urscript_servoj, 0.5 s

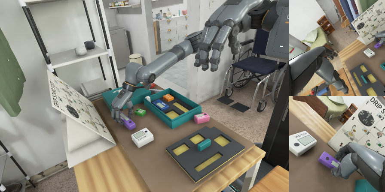R joints 55 46 -50 54 63 -47 12, 767 -351 866, 0 0 -100, 100 10 0, 27, tips 17 24 123, 25 68 125, 6 68 124, -13 40 64. L joints 104 47 -70 80 -102 83 -124, 607 -9 1187, 0 0 -100, -100 0 0, 96, tips 17 13 122, 29 -106 123, 6 -107 125, -18 -107 121. Torso joints 649. Camera 953 249 1330, -39 -77 -50, -85 51 -13
servoj([0.9578, 0.7996, -0.8807, 0.9489, 1.0989, -0.8157, 0.2125]) # right
rq_move(183) # right
set_thumb([0.017, 0.024, 0.123]) # right
set_index([0.025, 0.068, 0.125]) # right
set_middle([0.006, 0.068, 0.124]) # right
set_ring([-0.013, 0.040, 0.064]) # right
servoj([1.8163, 0.8150, -1.2278, 1.3900, -1.7864, 1.4507, -2.1608]) # left
rq_move(0) # left
set_thumb([0.017, 0.013, 0.122]) # left
set_index([0.029, -0.106, 0.123]) # left
set_middle([0.006, -0.107, 0.125]) # left
set_ring([-0.018, -0.107, 0.121]) # left
set_torso([0.649])

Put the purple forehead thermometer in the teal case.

servoj([0.8388, 1.0637, -0.8522, 1.4575, 1.0309, -0.9759, 0.5137]) # right
rq_move(223) # right
set_thumb([0.018, 0.039, 0.120]) # right
set_index([0.024, 0.060, 0.123]) # right
set_middle([0.006, 0.060, 0.122]) # right
set_ring([-0.013, 0.041, 0.058]) # right
